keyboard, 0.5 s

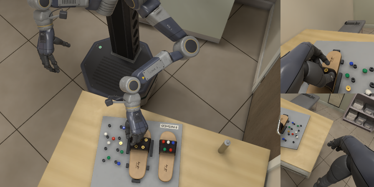R -336 1095 666, 34 94 -4, -33 8 -94, 96, tips 15 -12 123, 21 106 124, 4 106 125, -13 107 122, -28 104 102. L -68 1279 377, -24 90 -38, -50 22 84, 11, tips 15 -28 124, 15 -65 126, 6 -44 74, -10 -40 66, -21 -39 60. Camera 1382, -2 91 42, 100 2 0

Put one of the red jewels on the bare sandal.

L> a14 f3 w7 e13 l14
